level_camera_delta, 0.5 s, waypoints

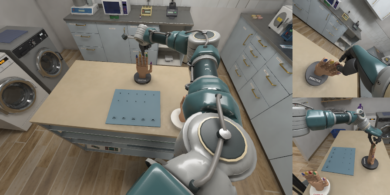R -19 465 741, 3 99 12, 10 -12 99, 4, tips 15 33 124, 16 61 126, 6 43 74, -10 40 65, -22 40 57. Base. Camera 719, 0 80 60, 100 0 0

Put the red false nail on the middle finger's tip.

R500465495500500500520t500486500i499513500m500500501r500500501l501500502 B500500500
